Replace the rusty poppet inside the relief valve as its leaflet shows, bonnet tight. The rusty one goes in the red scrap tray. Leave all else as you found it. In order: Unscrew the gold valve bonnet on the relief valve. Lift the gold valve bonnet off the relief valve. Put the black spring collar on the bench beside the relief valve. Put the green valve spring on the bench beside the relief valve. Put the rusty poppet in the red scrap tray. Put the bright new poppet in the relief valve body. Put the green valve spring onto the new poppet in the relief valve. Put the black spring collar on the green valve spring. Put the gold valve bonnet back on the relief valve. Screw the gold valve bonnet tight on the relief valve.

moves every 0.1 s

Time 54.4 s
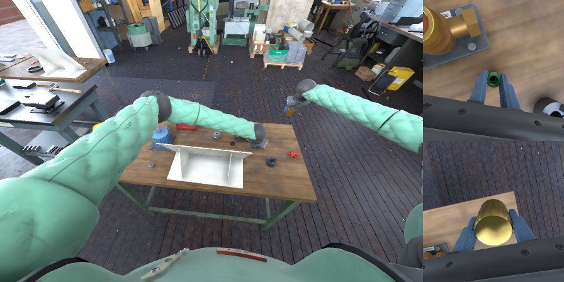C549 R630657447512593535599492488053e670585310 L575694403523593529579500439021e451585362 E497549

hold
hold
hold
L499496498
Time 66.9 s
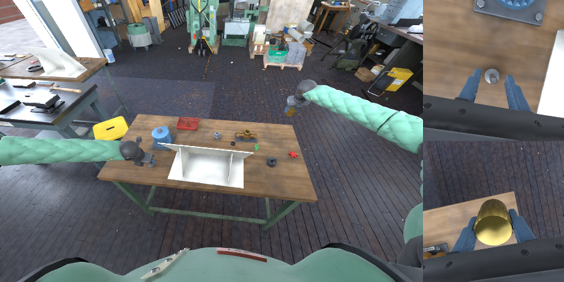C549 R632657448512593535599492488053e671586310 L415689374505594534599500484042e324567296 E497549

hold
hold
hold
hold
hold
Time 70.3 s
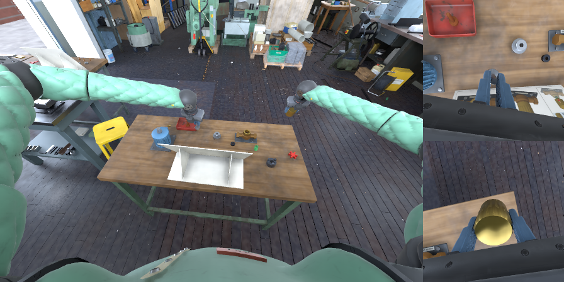C549 R631657447512593535599492488053e671585309 L487651414513594531592500461011e370551346 E497549

L551504511500502500500e550512528
L551502511500502500500e551511526
L550503511501503500500e551513523
L551503511501504499500e552515521
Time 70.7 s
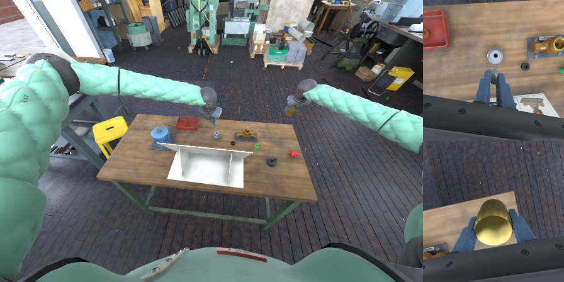C549 R631656447512593535599492488053e671586309 L509653419514594531591500458011e389554356 E497549

L551502510501504499500e553513519
L550503509500503500500e555514517
L550502508500503500500e556516515
L551501508501503499500e554516512
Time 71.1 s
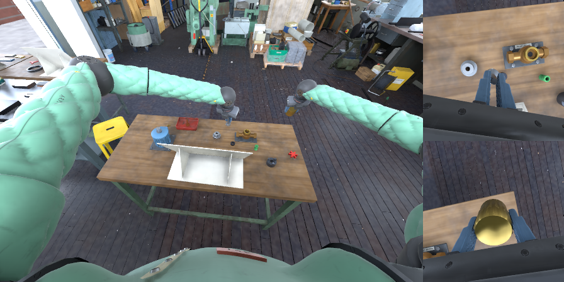C549 R631656447512593535599492488053e670586309 L532655424516594530588500453011e410557362 E497549

L551502507501503499500e556517510
L551502506501503500500e556516507
L552503504501503500500e559518505
L543509503500503500500e553521502
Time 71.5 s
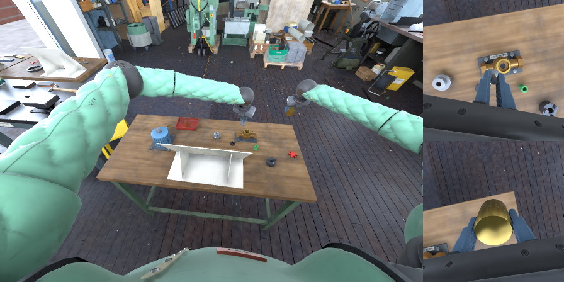C549 R631657447512593535599492488053e670586309 L555658426517594529586500449011e431562365 E497549

L533516502500503499500
L519521500501502499500
L505521500
L499519499
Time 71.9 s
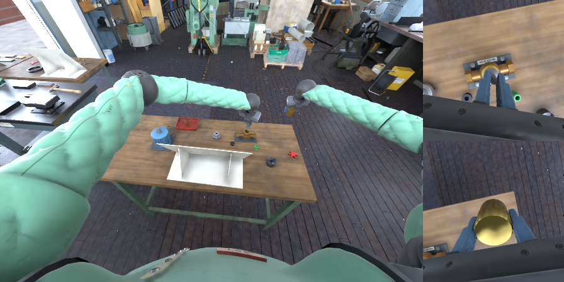C549 R630657447512593535599492488053e669586309 L562668427518594529585500447011e441569365 E497549

L497518498
L498511498
L499504498
hold
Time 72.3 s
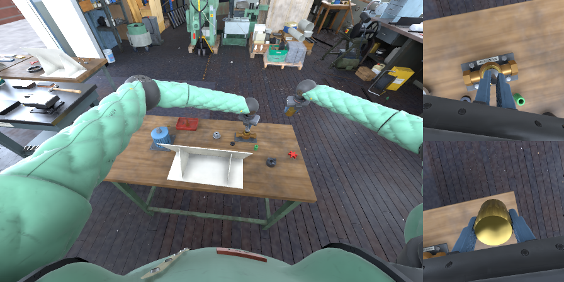C549 R630657447512593535599492488053e670586309 L562672427518594529585500447011e443573364 E497549

hold
hold
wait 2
L498497498
hold
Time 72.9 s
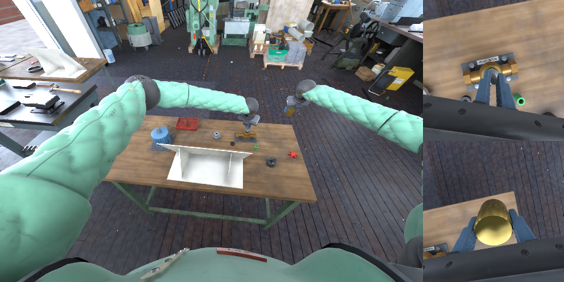C549 R630657447512593535599492488053e670586309 L562672427518594529585500447011e442572364 E497549

hold
hold
L499499498
L499501498
L499502499
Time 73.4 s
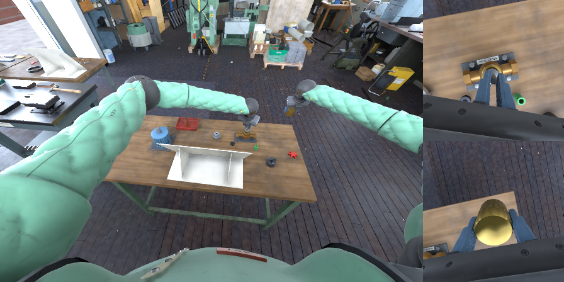C549 R630657447512593535599492488053e670586309 L562673427518594529585500447011e442573364 E497549

L499502499
L499502499
L499502499500500500500
L499502499
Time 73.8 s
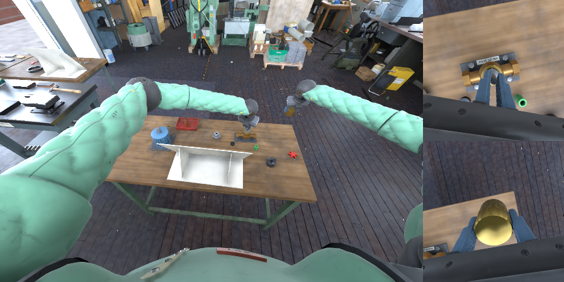C549 R630657447512593535599492488053e670586309 L562675427518594529585500447011e443574364 E497549

L499502498
L499502498
L499503498
hold
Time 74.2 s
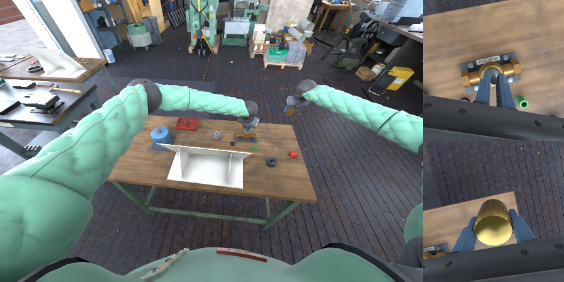C549 R630657447512593535599492488053e670586309 L562677427518594529585500447011e443575364 E497549

L499499498
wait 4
L499498498500500500537
hold
hold
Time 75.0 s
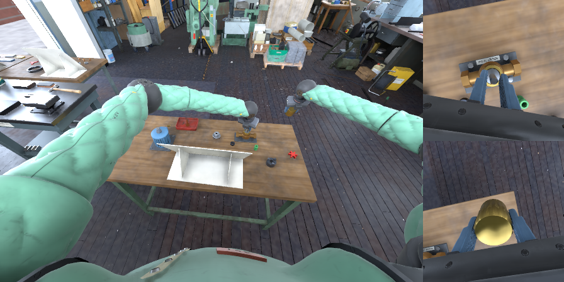C549 R630657447512593535599492488053e670586309 L562677427518594529585500447032e443576364 E497549

hold
hold
hold
L499494499
L499486499
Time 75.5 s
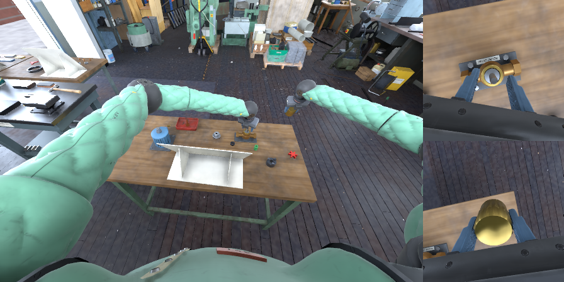C549 R630657447512593535599492488053e670586309 L562676427518594529585500447048e443575364 E497549

L499477498
L500470497500501500500
L505473487500502500500e506489501
L513485470501503499500
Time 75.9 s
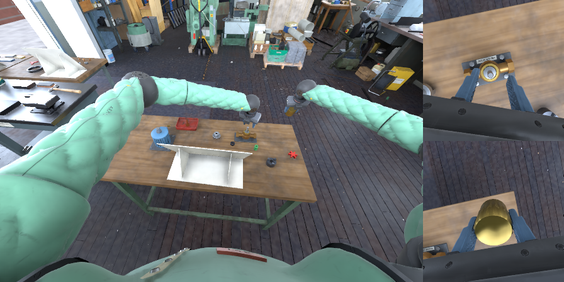C549 R630657447512593535599492488053e670586309 L563666425519594529584500446048e441569365 E497549

L520499459501504499500
L521512456501504500500
L518522461501504500500
L514531469501504499500
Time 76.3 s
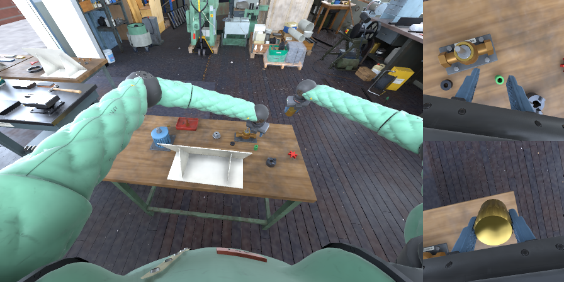C549 R630657447512593535599492488053e670586310 L572671408521593529581500441048e445571365 E497549

L509531480501503499500e516526495
L503524490e515520496
L500515496500501500500
hold
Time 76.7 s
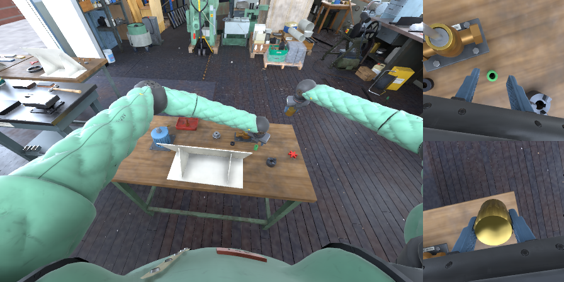C549 R630657447512593535599492488053e669586309 L574682403522593529579500439048e448577364 E497549

L499499498
hold
hold
hold
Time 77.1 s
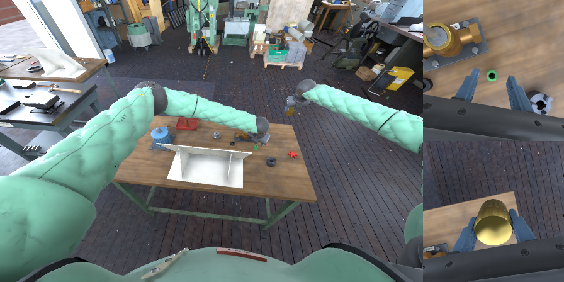C549 R630656447512593535599492488053e670586310 L574682403522593529579500439048e448577364 E497549

L499506499
L499513499
L499516498
L499516499
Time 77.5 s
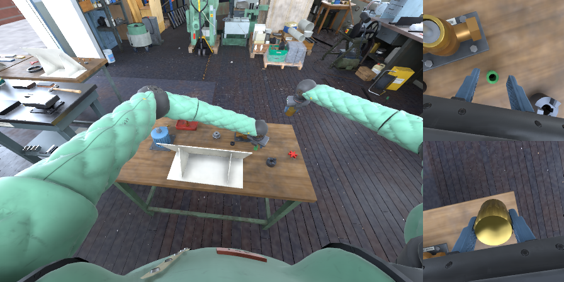C549 R630657447512593535599492488053e670586309 L574688403522593529579500439048e449581363 E497549

L499515499
L499513499
L499506499
L499501498
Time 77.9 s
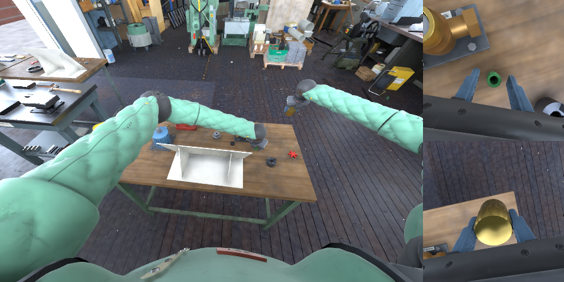C549 R630656447512593535599492488053e669586309 L574694403522593529579500439048e450585362 E497549

hold
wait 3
L499498499500500500463
hold
hold
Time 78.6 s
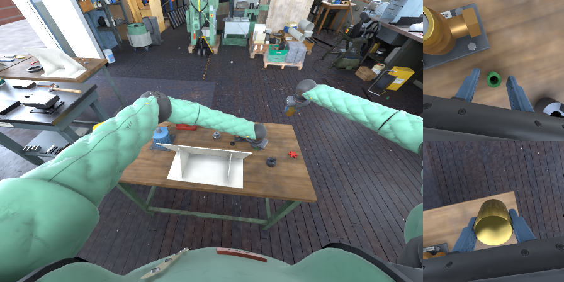C549 R630657447512593535599492488053e669586310 L574694403522593529579500439040e451585362 E497549

hold
hold
hold
L499494498
L499487498
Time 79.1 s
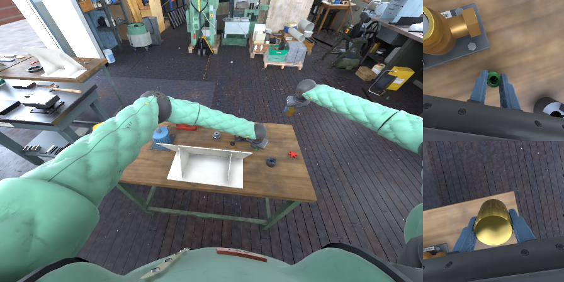C549 R630657447512593535599492488053e669586309 L574693403522593529579500439021e450585362 E497549

L498476500e503489502
L497464502500498499500e500482504
L495455506500497500500
L492455511500497500500
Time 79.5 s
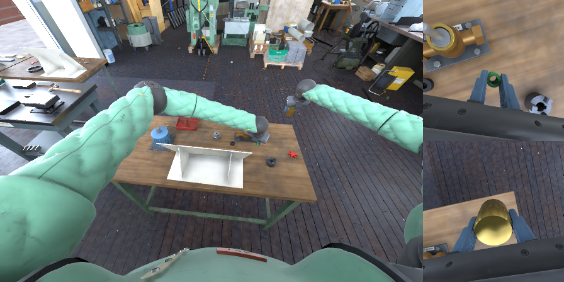C549 R630656447512593535599492488053e670586309 L573679404522593530580500441021e447575364 E497549

L489457518500498500500
L485462526500497500500
L482468532500497500500
L480474535500497500500e499492501
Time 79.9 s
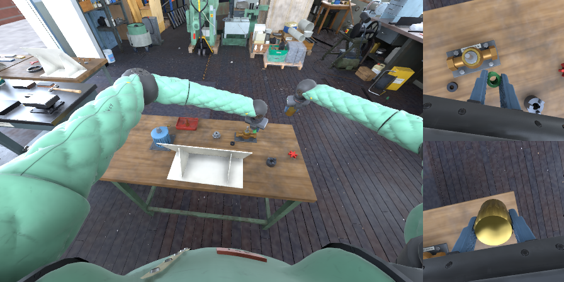C549 R630656447512593535599492488053e670586310 L568663415521593531583500444021e442567365 E497549

L481486533500497500500
L486500525501497500500
L491510514501498500500
L496512505
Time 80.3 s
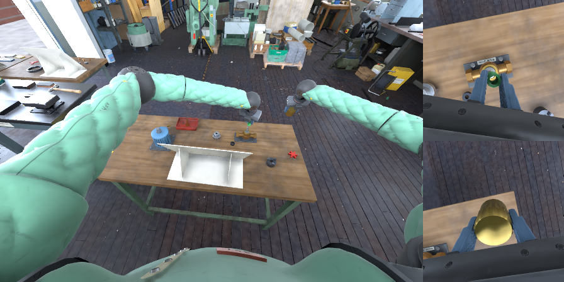C549 R630657447512593535599492488053e670586309 L562663427520593531585500447021e440567365 E497549

L498510500
hold
hold
hold
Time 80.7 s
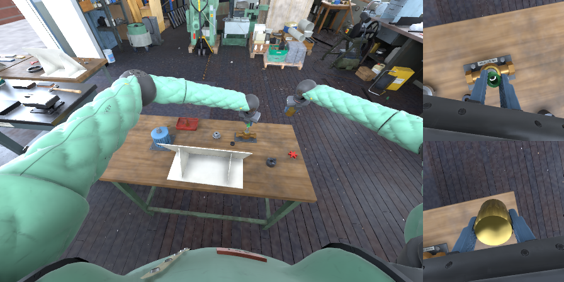C549 R630657447512593535599492488053e670586309 L562666427520593532585500447021e440568365 E497549

L499500498
L499502499
L499503499
L499503498
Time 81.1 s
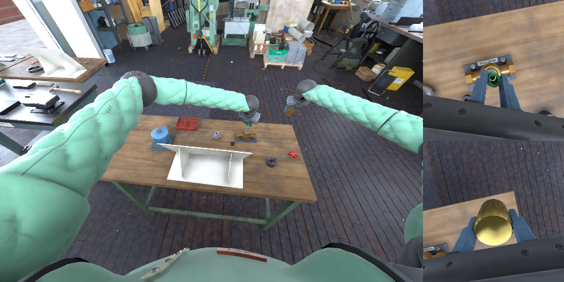C549 R630657447512593535599492488053e670586309 L562668427520593532585500447021e440569365 E497549

L499504498
L499504499
L498503499
L498503498
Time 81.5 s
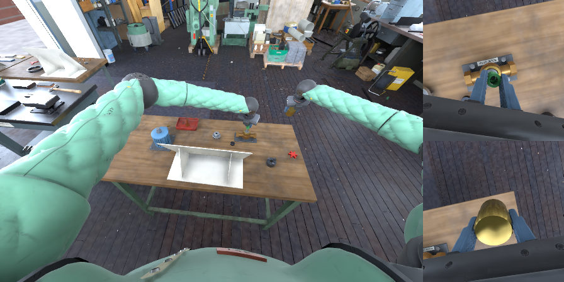C549 R630657447512593535599492488053e670586309 L562670427520593532585500447021e441571365 E497549

L499503498
L499504499
L499504499
L499504499
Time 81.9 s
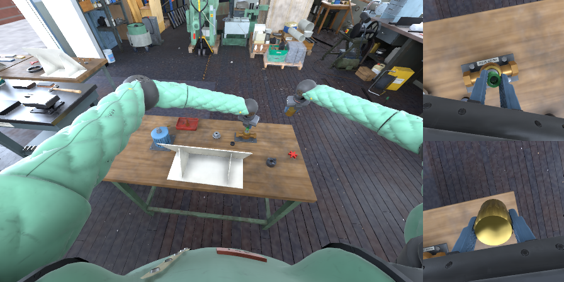C549 R630657447512593535599492488053e670586309 L562673427520593532585500447021e441573365 E497549

L499503498
L499503498
L499503499
L499503499
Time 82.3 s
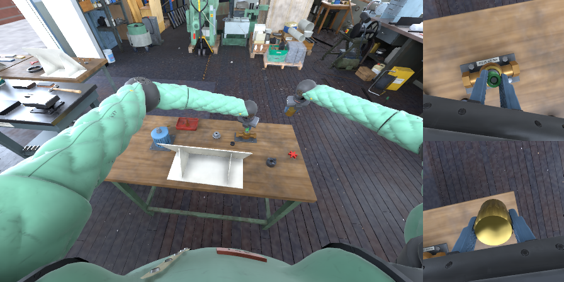C549 R630657447512593535599492488053e670586309 L562675427520593532585500447021e442574364 E497549

L499503498
L499503498
L499504498
L499504499
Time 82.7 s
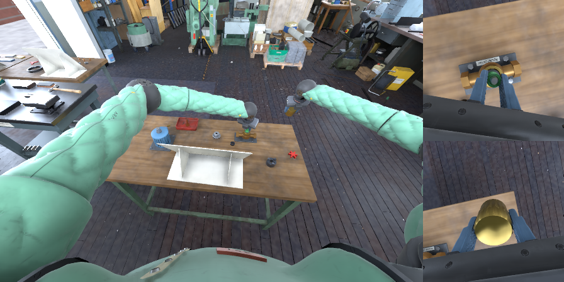C549 R630657447512593535599492488053e670586309 L562677427520593532585500447021e442576364 E497549

L499502499
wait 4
L499499498
L500499498
hold
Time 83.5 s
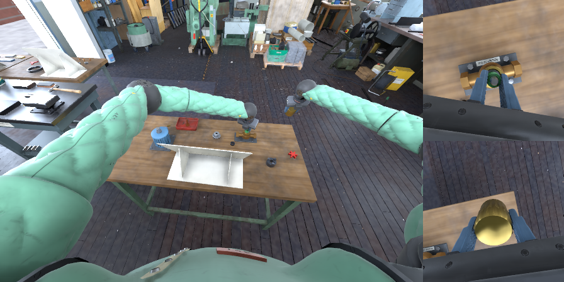C549 R630657447512593535599492488053e670586309 L562678427520593532585500447021e443576364 E497549

hold
hold
L499499498500500500533
hold
hold
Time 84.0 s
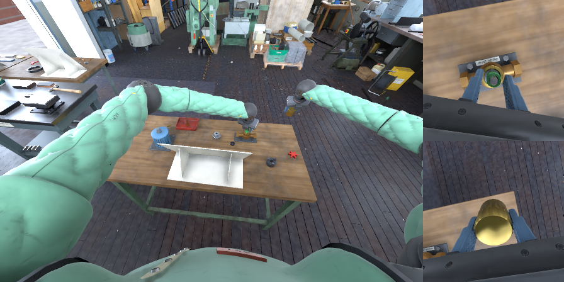C549 R630657447512593535599492488053e670586309 L562678427519593532585500447046e443576364 E497549

hold
hold
hold
L499493499
L499485499
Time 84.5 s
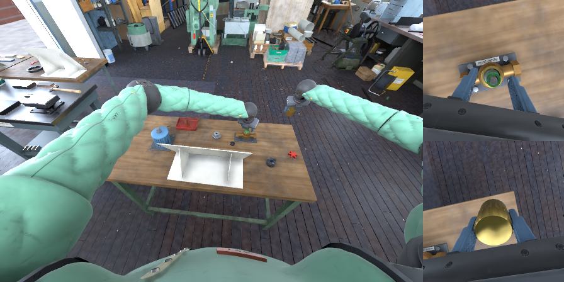C549 R630657447512593535599492488053e670586309 L562677427519593532585500447054e443576364 E497549

L498476498e504492501
L497468498e502487502
L488474493500499500500e493490501
L471490483500498500500e478496500
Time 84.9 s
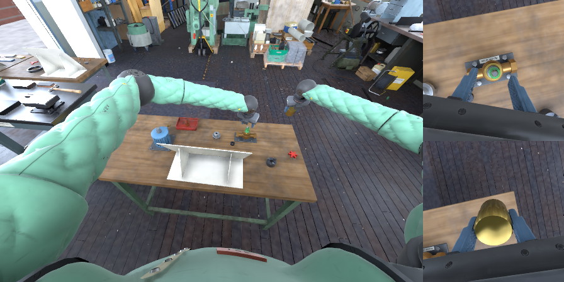C549 R630657447512593535599492488053e669586309 L558667425519593532586500448054e438568365 E497549

L460508476500497500500e470504498
L459520475e471514496
L464529478499498500500e478519495
L472537483499498500500e489526495
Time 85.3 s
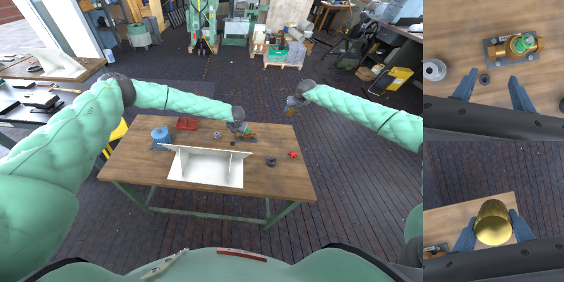C549 R631656447512593535599492488053e670586310 L543677416518593532587500451054e423570364 E497549

L482536488500498500500e499527496
L490530493
L497516498
L498506498
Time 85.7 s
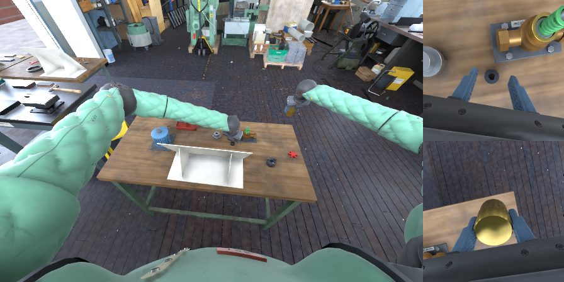C549 R631657447512593535599492488053e670586309 L539688414518593533588500452054e421578362 E497549

hold
hold
hold
L499503498
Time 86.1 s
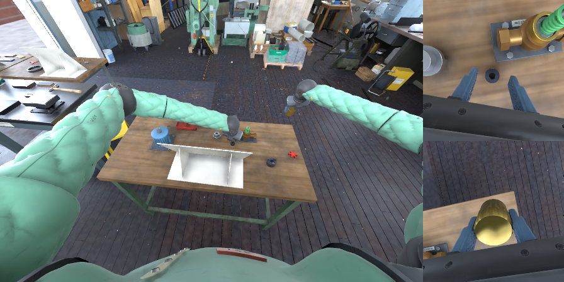C549 R631656447512593535599492488053e670586309 L539688414518593533588500452054e421578362 E497549

L500509498
L500513498
L499513499
L498512499
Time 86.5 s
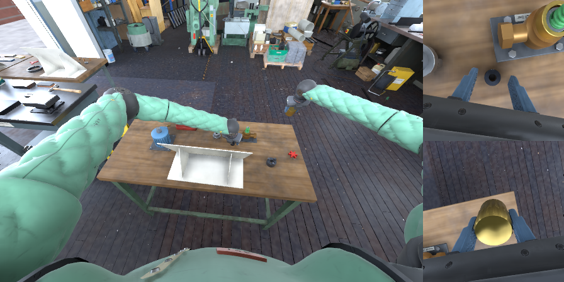C549 R631657447512593535599492488053e670586309 L539694414518593533588500452054e422582362 E497549

L499510498
L499504498
hold
hold
hold
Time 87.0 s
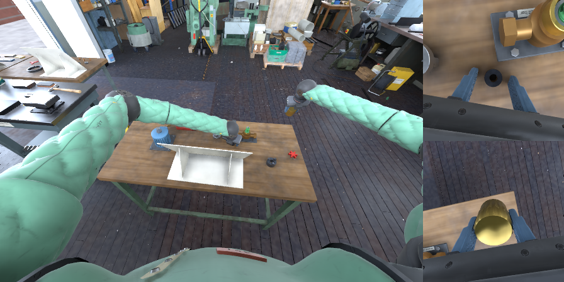C549 R631657447512593535599492488053e670586309 L539697414518593533588500452054e422584361 E497549

L499498499500500500464
hold
hold
hold
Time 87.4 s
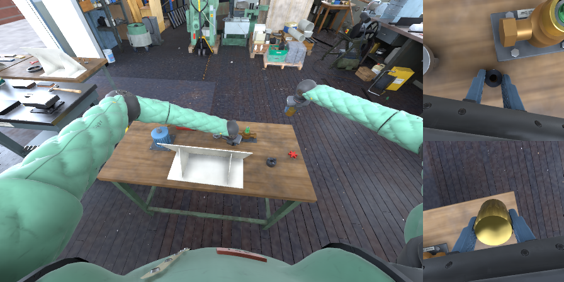C549 R631657447512593535599492488053e670586309 L539696414518593532588500452028e422584361 E497549

hold
hold
L499494499
L499487499e507495502
L500476499e507488504
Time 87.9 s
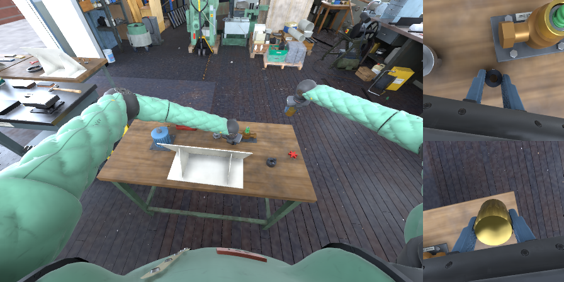C549 R631657447512593535599492488053e670586309 L539693414518593533588500452028e422582362 E497549

L502464500
L506458502500501500500
L511454505500502500500
L517457509500502500500e518482505
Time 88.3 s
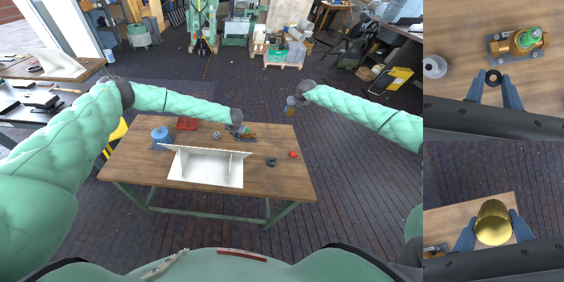C549 R631657447512593535599492488053e670586309 L543675416518593532587500451028e421572363 E497549

L524462514500502500500e527486505
L531467517500502500500e536492505
L534474519
L531486518500501500500
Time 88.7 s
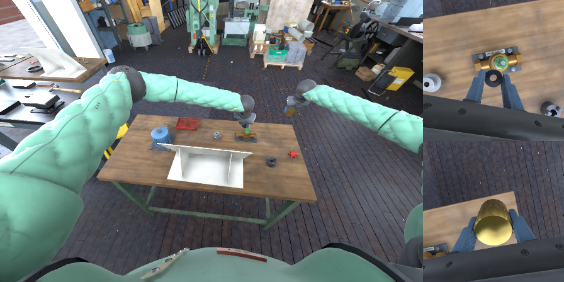C549 R631657447512593535599492488053e670586309 L557663424519593531586500449028e432565365 E497549

L525499514501502500500
L513510507
L503512502
L499509499
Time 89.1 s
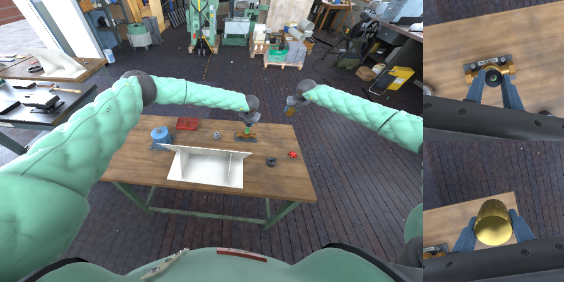C549 R630657447512593535599492488053e669586309 L562668427519593532585500448028e440569365 E497549

L498504498
hold
hold
hold
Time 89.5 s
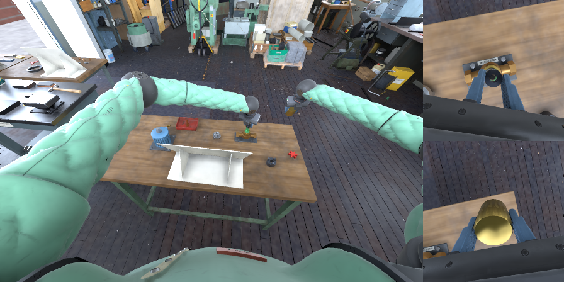C549 R630657447512593535599492488053e670586309 L562669427519593532585500448028e441570365 E497549

L499499499
L499502499
L499503498
L499503498
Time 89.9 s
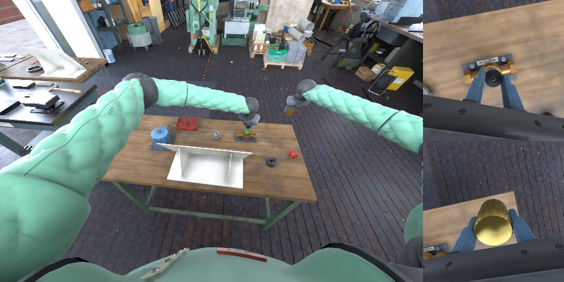C549 R630657447512593535599492488053e670586309 L562670427519593532585500448028e441571365 E497549

L499503499
L499504499
L499503498
L499500498
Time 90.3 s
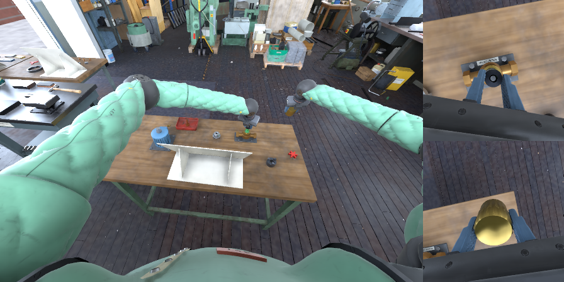C549 R630657447512593535599492488053e670586309 L562672427519593532585500448028e442572365 E497549

hold
hold
L499499499499500500524
hold
hold
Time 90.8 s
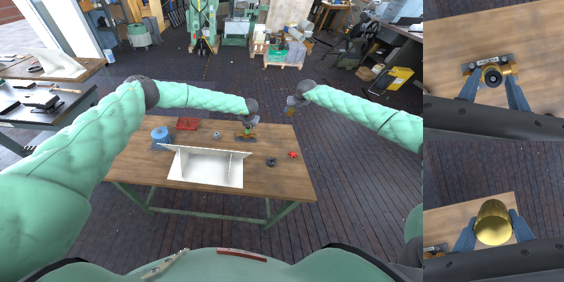C549 R630657447512593535599492488053e670586309 L562672427519593531585500448052e442572365 E497549

hold
hold
hold
R494496497499499500500 L499493498
R486495495498497500500 L499484498
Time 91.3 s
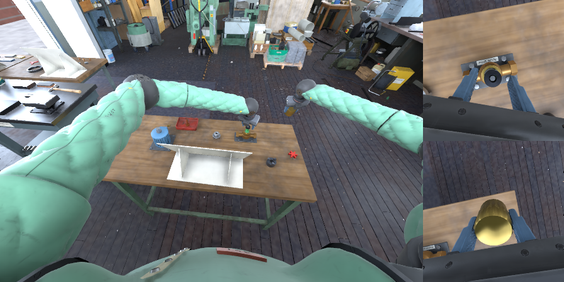C549 R629656446511593534599492489053e669586309 L562671427519593531585500448052e441572365 E497549

R473493491497494500500 L490476499501499500500
R460492488495491500500 L473472500500496500500e486486502
R452491485494490500500 L459475501500494500500
R448490485494490500500 L450481502500494500500
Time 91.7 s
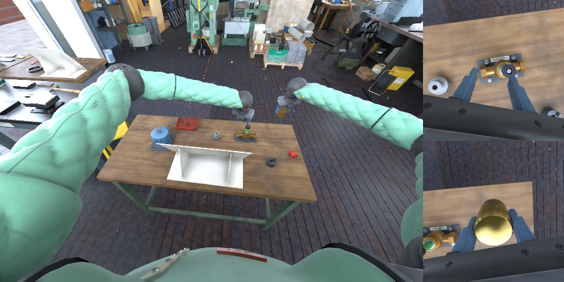C549 R611654441507596529600492503053e667586313 L549661428517593533588500453052e431564365 E497549

R447491485494489500500 L446486502499494500500
R448492485494489500500 L445489502499495500500e464496495
R448494484493489500500 L445492502500495500500e465495494
R448495483493489500500 L446493502500495500500
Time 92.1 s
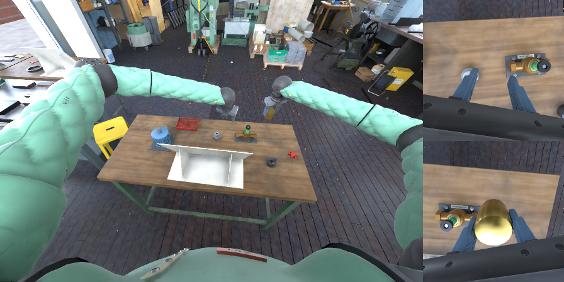C549 R590653435503598520598493520053e662587319 L526657429515593534592500460052e412559363 E497549

R447498483492487500500 L445496502500495501500
R451499485491485500500 L446498502500494501500
R455503486491485500500 L455503501499494500500e476506492
R460507487492486500500 L469509501499495500500e490507496
